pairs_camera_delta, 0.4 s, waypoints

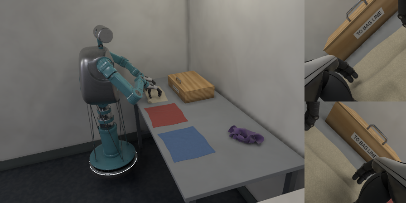R 25 -45 2201, 18 87 46, 94 -29 17, 60, tips 15 9 124, 21 84 125, 4 85 125. L -20 -126 2368, 18 87 47, -94 29 -17, 60, tips 15 -9 124, 21 -84 125, 4 -84 125. Base. Camera 963, -8 -89 -44

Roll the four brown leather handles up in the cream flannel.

R: position x=-1 y=-4 z=-2 rotation rx=-0.4 ry=-0.4 rz=+0.9 grip=+7 thumb thumb_x=+0 thumb_y=-5 thumb_z=+0 index index_x=+0 index_y=+4 index_z=+0 middle middle_x=+0 middle_y=+3 middle_z=+0 | L: position x=-1 y=-3 z=-2 rotation rx=-0.6 ry=-0.5 rz=+1.1 grip=+6 thumb thumb_x=+1 thumb_y=+5 thumb_z=+0 index index_x=+0 index_y=-3 index_z=+0 middle middle_x=+0 middle_y=-3 middle_z=+0 | base forward=+0 left=+0 turn_left=+0.0
